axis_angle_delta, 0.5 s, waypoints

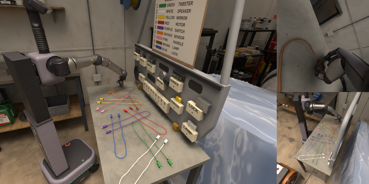R 638 -120 12, 21 -6 -98, 28 96 0, 4, tips 16 27 91, 15 49 92, 5 38 53, -9 36 47. Base. Camera -293 -1093 673, 69 55 -48, 64 -77 3

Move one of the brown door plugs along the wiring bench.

position: 0.0 0.0 -1.0; rotation: 0.10 -0.99 0.04 0.3; gripper: 0.0; thumb: 0.1 2.3 -1.5; index: 0.5 -2.2 -1.8; middle: 0.0 0.0 0.0; ring: 0.0 0.0 0.0
base: 0.0 0.0 0.0
